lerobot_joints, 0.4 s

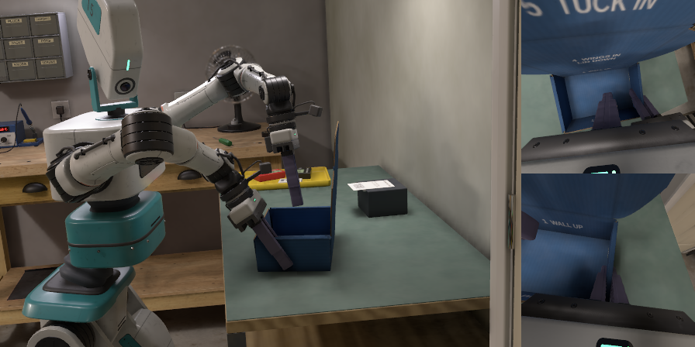R joints 118 40 -122 129 64 -67 96, 473 -162 23, 53 -2 -85, -2 -100 1, 9. L joints 119 7 -105 79 116 -74 67, 495 -53 130, 15 -16 -98, -3 -99 16, 0. Torso joints 276. Base. Camera 625 -1552 548, -14 96 -23, 99 12 -7
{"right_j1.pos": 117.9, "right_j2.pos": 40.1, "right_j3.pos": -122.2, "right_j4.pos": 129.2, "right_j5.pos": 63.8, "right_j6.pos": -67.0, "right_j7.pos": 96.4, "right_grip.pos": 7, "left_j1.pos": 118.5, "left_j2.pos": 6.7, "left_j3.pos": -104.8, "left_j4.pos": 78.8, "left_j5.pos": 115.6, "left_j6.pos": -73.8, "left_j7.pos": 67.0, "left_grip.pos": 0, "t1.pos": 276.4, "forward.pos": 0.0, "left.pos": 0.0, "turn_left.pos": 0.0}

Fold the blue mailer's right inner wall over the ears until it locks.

{"right_j1.pos": 117.8, "right_j2.pos": 39.6, "right_j3.pos": -122.3, "right_j4.pos": 128.8, "right_j5.pos": 63.9, "right_j6.pos": -67.2, "right_j7.pos": 96.2, "right_grip.pos": 3, "left_j1.pos": 108.9, "left_j2.pos": -10.8, "left_j3.pos": -101.3, "left_j4.pos": 49.6, "left_j5.pos": 120.6, "left_j6.pos": -78.2, "left_j7.pos": 57.3, "left_grip.pos": 0, "t1.pos": 276.1, "forward.pos": 0.0, "left.pos": -0.1, "turn_left.pos": 0.0}
